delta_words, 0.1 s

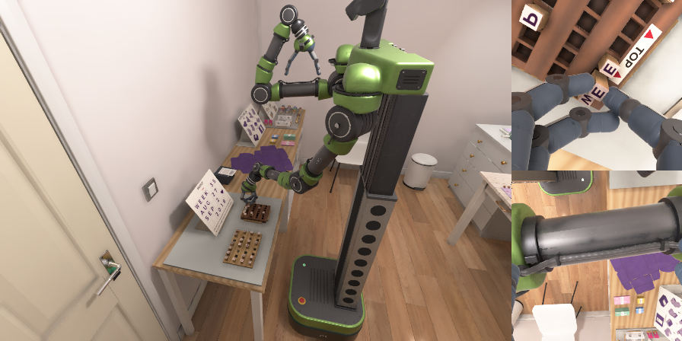R 209 244 1183, 0 100 0, -98 0 22, 126, tips 0 -75 146, 12 74 147, -12 74 147. L -75 968 1108, -4 100 1, -97 -3 -26, 0, tips 0 13 145, 12 -10 144, -12 11 129. Base. Camera 1831, -2 56 83, 100 3 0

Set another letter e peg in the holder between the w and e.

R left 1 L down 9 tipaway 0t500494498i500506497m500502500 B500500500
